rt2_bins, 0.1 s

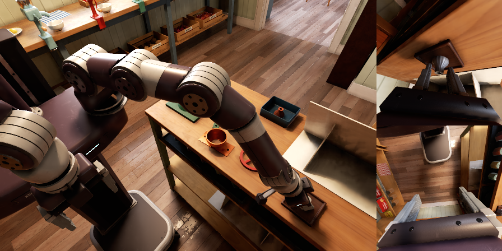R 287 -9 265, 0 0 -100, 0 100 0, 94. L 644 418 45, 44 40 -81, -68 74 0, 38. Base. Camera 579 22 693, -48 46 -75, 75 66 -7

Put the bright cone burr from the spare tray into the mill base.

0 128 128 128 128 128 128 0 128 128 128 128 128 128 151 128 128 128
